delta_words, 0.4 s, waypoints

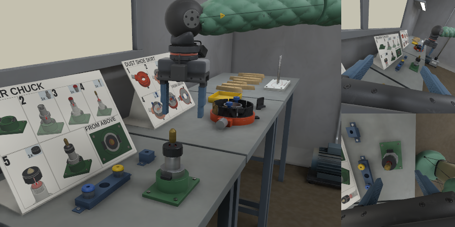R 29 208 726, -1 100 0, 95 0 -33, 75. L -316 75 271, 10 14 99, 99 -3 -10, 110. Base. Camera 429, 0 28 96, 100 0 0

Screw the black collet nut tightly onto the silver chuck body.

R right 23 up 12 near 19 tipaway 0 L right 0 tipaway 0 B500500500
